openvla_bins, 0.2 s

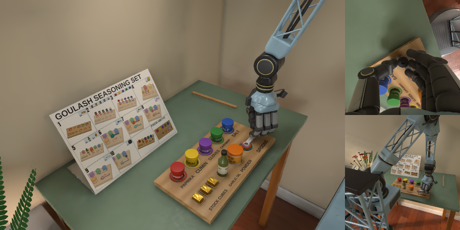R 336 52 984, 4 82 57, 25 55 -80, 25, tips 0 -24 175, 30 18 176, 0 24 178, -30 18 176. Camera 686, -5 -82 -58

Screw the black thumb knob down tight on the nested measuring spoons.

128 128 128 132 194 175 16 128 131 127 128 127 128 128 127 128 128 127 128
